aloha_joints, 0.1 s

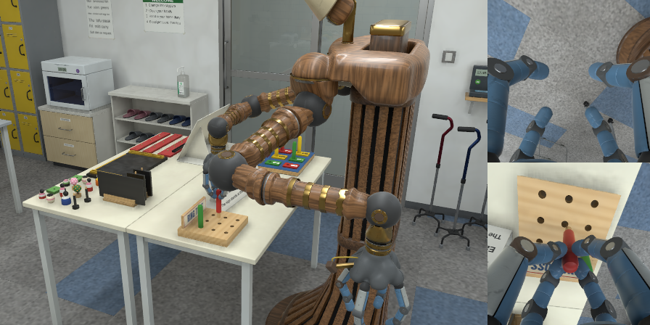R joints 7 69 -92 107 69 -94 44, 473 169 937, 0 0 -100, 57 82 1, 15, tips 0 -17 178, 19 0 179, 0 18 179, -16 0 178. L joints 71 80 92 106 -79 -91 -10, -225 738 995, 0 0 -100, 97 -23 0, 80, tips 0 49 179, 49 0 179, 0 -50 179, -50 0 179. Torso joints 385. Base. Camera -312 1719 1755, 37 -85 -37, -92 -40 1
[1.242, 1.393, 1.607, 1.847, -1.385, -1.583, -0.176, 0.41, 0.000, 0.049, 0.179, 0.049, 0.000, 0.179, 0.000, -0.050, 0.179, -0.050, 0.000, 0.179, 0.120, 1.210, -1.598, 1.869, 1.209, -1.644, 0.771, 0.08, 0.000, -0.017, 0.178, 0.019, 0.000, 0.179, 0.000, 0.018, 0.179, -0.016, 0.000, 0.178, 0.385, 0.000, 0.000, 0.000]

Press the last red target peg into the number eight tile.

[1.242, 1.392, 1.609, 1.845, -1.383, -1.582, -0.175, 0.41, 0.000, 0.049, 0.180, 0.049, 0.000, 0.179, 0.000, -0.049, 0.179, -0.049, 0.000, 0.179, 0.260, 1.205, -1.640, 1.990, 1.206, -1.655, 0.760, 0.00, 0.000, 0.004, 0.166, -0.013, 0.000, 0.158, 0.000, -0.013, 0.158, 0.014, 0.000, 0.158, 0.386, 0.000, 0.000, 0.000]
